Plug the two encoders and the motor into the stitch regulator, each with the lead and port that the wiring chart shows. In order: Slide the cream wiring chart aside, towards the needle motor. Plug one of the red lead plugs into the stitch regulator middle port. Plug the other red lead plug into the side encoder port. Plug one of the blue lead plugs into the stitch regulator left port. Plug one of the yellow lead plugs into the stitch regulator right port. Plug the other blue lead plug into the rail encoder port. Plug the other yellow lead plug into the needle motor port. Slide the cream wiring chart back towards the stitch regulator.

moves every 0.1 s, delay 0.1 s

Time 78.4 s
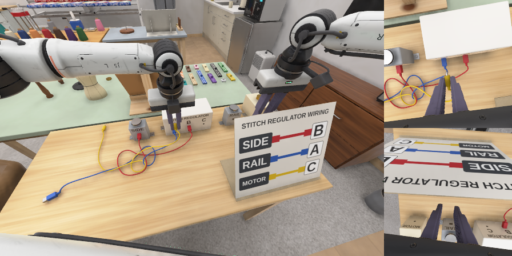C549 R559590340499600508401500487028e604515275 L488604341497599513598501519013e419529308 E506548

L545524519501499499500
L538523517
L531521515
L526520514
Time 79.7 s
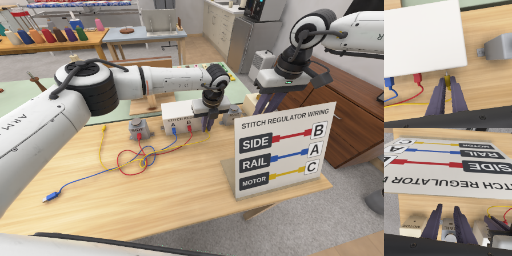C549 R559590340499600508401500487028e604515275 L514620352497599514598500520013e448541310 E506548

L498500508
L498500507
L499500505
L499500504
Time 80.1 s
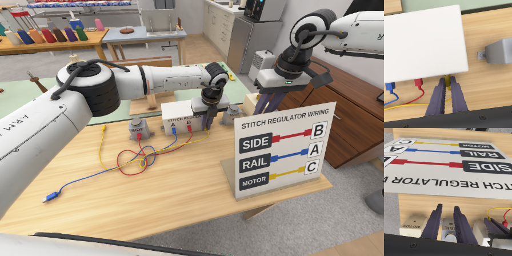C549 R559590340499600508401500487028e604515275 L513620354497599514598500520013e449541309 E506548

L499500505
L498500507
L498500508
hold
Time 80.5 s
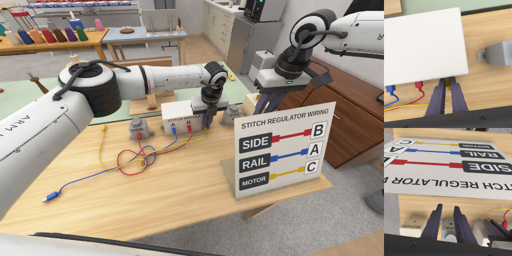C549 R559590340499600508401500487028e604515275 L513620355498599513598500520013e450541310 E506548

hold
hold
L498500507
L498500509
L497500511
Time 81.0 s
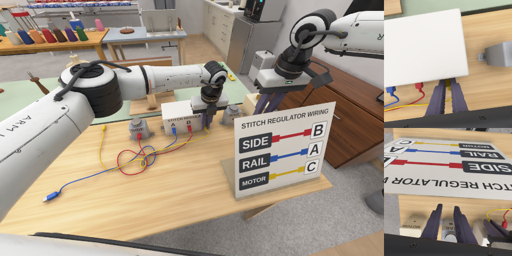C549 R559590340499600508401500487028e604515275 L513620356498599512598500520013e451542310 E506548

L497500512
L497500514
L497500512
hold
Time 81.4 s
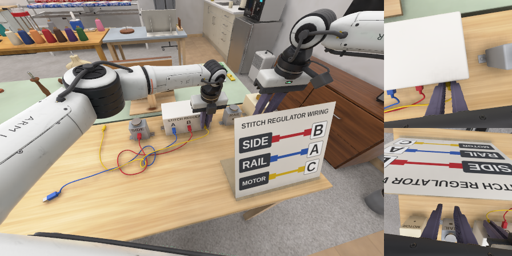C548 R559590340499600508401500487028e604515275 L513620357497599512598500520013e451542310 E506548

hold
hold
L497500513
L497500514
hold
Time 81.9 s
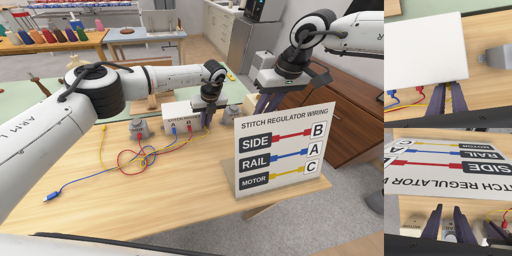C548 R559590340499600508401500487028e604515275 L512620357497599511598500520013e452542310 E506548

hold
L498500507
L499500502
L500500499
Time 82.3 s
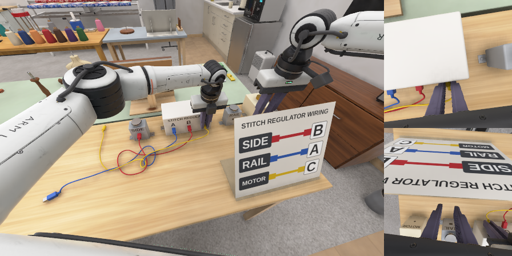C549 R559590340499600508401500487028e604515275 L512620357497599513598500520013e451542309 E506548

L500500498
hold
hold
L500500497499500501514
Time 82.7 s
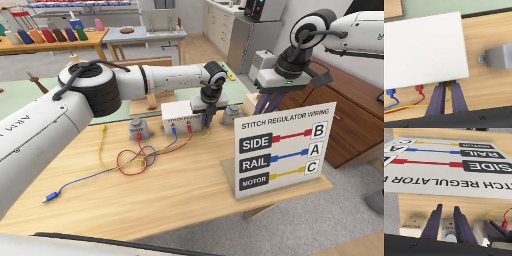C549 R559590340499600508401500487028e604515275 L512620356498599515598499520013e450541309 E506548

hold
hold
hold
hold
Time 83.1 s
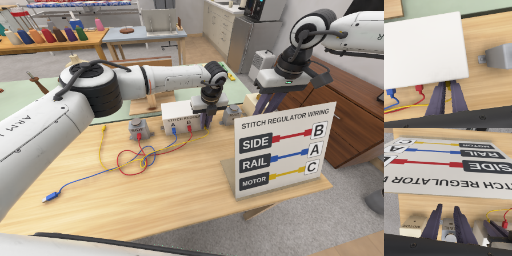C549 R559590340499600508401500487028e604515274 L512620356497599514598500520018e450541309 E506548

hold
L500498500
L500488500
L500476499
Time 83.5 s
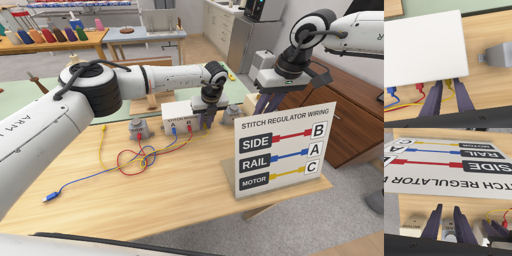C549 R559590340499600508401500487028e604515275 L512619356497599514598500520027e450541309 E506548

L495471494500497500500
L487472486500494500500
L473482477499490499500
L461491471499487499500
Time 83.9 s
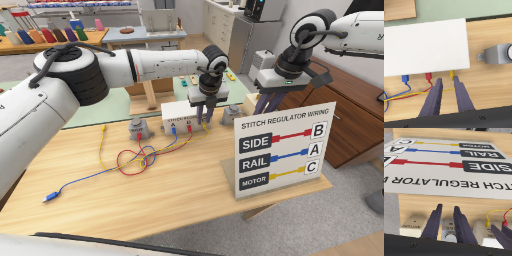C549 R559590340499600508401500487028e604515275 L508607352496599514597500526027e445535310 E506548

L454490474499485500500
L452485480498484500500e455487494
L453482487498483500500e458486491
L455484491498483500500
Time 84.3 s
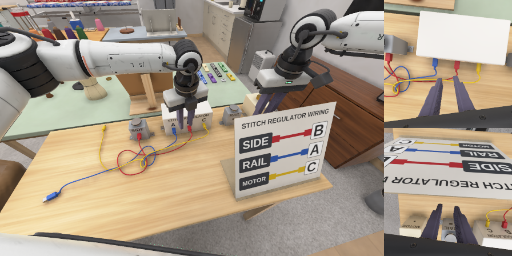C549 R559590340499600508401500487028e604515275 L489602342495599512588499547027e424530309 E506548

L461490492498484500500
L469496493498486500500
L482499495498491500500
hold
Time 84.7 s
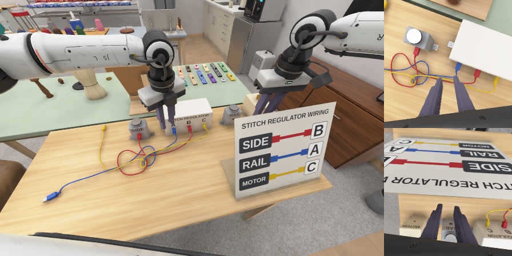C549 R559590340499600508401500487028e604515275 L474598339493599509576499565027e409527305 E506548

hold
hold
B500500501
B500500510
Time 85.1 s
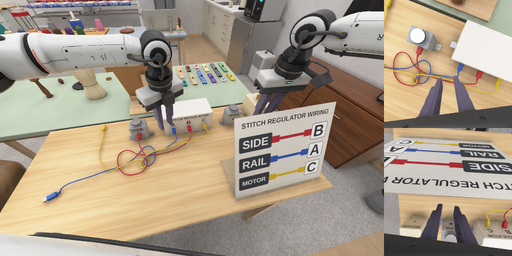C549 R559590340499600508401500487028e604515275 L473598339493599508575500566027e408527304 E506548

B500500525
L499501500 B500500542
R498500501 L498501500 B500500555
B500500563
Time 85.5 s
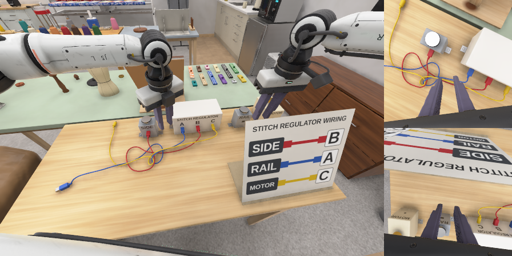C549 R559590340499600508401500487028e605515272 L473598339493599508575500566027e410527306 E506548

R499500500 L499500500 B500500565
B500500560
B500500550
B500500536
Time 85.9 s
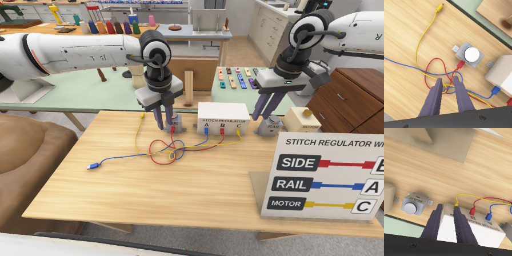C549 R559590340500600507401500487028e604515275 L473598339493599508575500566027e408527304 E506548

L501499500 B500500519
R502500500 L502500500
R502500499
L501500500
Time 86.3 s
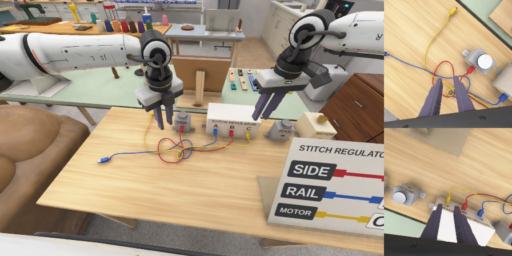C549 R559590340500600508401500488028e604515275 L473598339493599508575500566027e408527304 E506548

hold
hold
hold
L498500499500499500500
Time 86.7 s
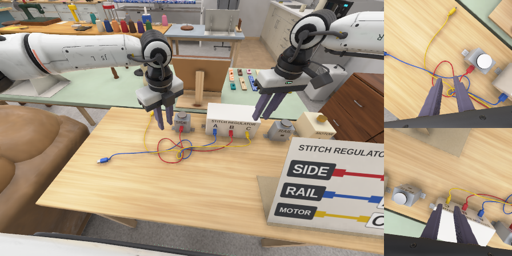C549 R559590340499600508401500487028e604515275 L473598339493599508575500566027e408527304 E506548

L485502496500494500500
L470504493499488499500
L456510492499483499500
L447516491499480499500
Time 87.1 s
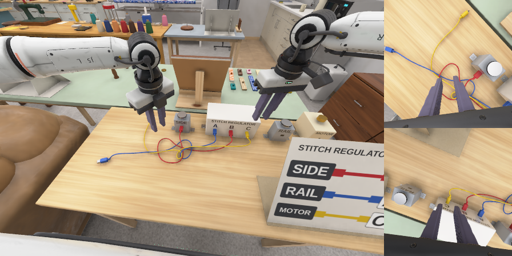C549 R559590340499600508401500487028e604515275 L464599337493600507566500575027e403528302 E506548

L443515489499478499500
L442510487499476498500
L443508484499474498500
L444510482499474499500
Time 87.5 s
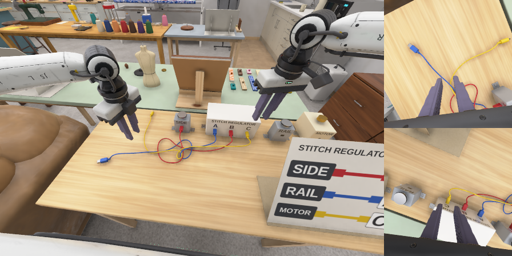C549 R559590340499600508401500487028e604515275 L439605332494600504536499593027e384532290 E506548

L446514480499473499500e468507459
L448518478499473498500
L452520479499474498500
L457522480499476499500
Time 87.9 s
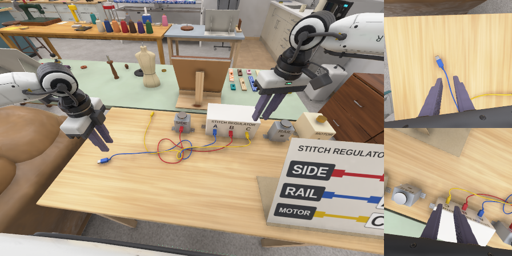C549 R559591340499600508401500487028e604515275 L416612323496600500496499600027e368536271 E506548

L466522485500480499500
L475520489500485499500
L486512494500491500500
hold
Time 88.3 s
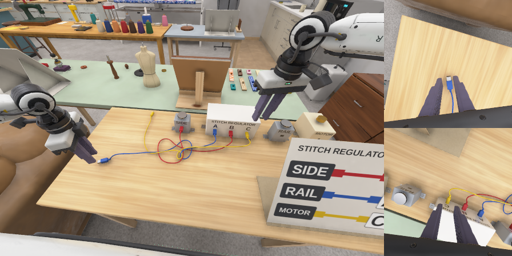C549 R559591340499600508401500487028e604515275 L402621317498600499469500595027e362540257 E506548

hold
hold
hold
hold
L507502503499501503500
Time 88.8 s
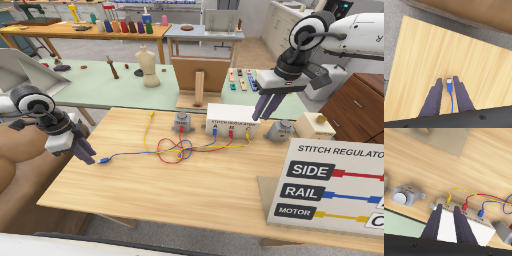C549 R559591340499600508401500487028e604515275 L402622317498600499468500595027e362540256 E506548

L514505506498503506500
L517506507497503508500
L516506506498503508500
L510507503
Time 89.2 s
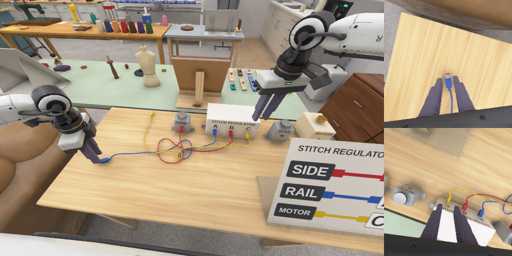C549 R559591340499600508401500487028e604515275 L407623319490599497471500596027e366540265 E506548

L503509501
L500511500
L500513501
L500510500
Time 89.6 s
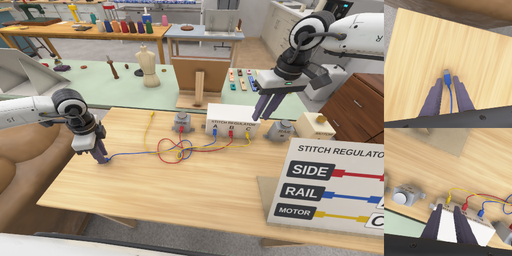C549 R559590340499600508401500487028e604515275 L409627320486599496473500596027e368541270 E506548

L500506500500500500500
hold
hold
hold
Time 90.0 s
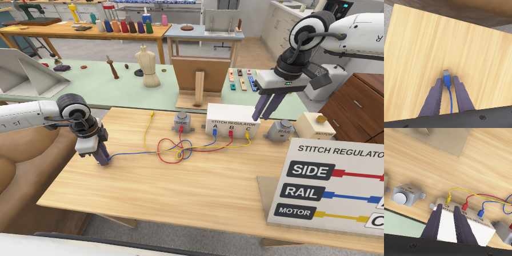C549 R559591340499600508401500487028e604515275 L409630320486599496473500596027e368542271 E506548

L500500500500500500473
hold
hold
hold
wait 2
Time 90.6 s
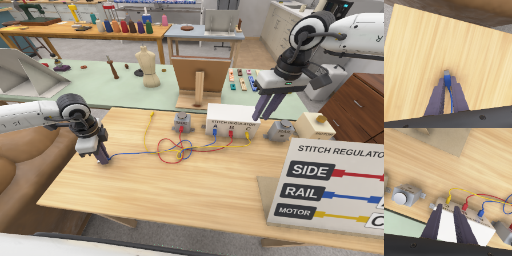C549 R559591340499600508401500487028e604515275 L409630320486599496473500596015e368542271 E506548

R501497500 L501491500500501500500e500495501
R502492500e500500499 L504476501500502500500e500490500
R504485500e501496496 L512464503500505500500
R506478500 L524462505499510500500
